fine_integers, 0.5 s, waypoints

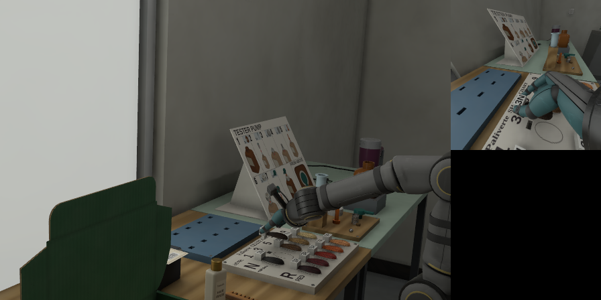R 478 -112 55, 74 -1 -68, -1 -100 1, 13, tips 13 20 105, 13 53 105, 6 37 53. Base. Camera -80 1161 521, 47 -86 -19, -87 -48 5
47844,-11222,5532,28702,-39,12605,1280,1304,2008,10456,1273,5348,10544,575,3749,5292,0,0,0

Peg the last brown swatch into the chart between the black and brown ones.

45649,-9855,3236,28779,-68,12494,0,1403,3269,10164,1511,4161,10254,574,3756,5291,-17,0,-1
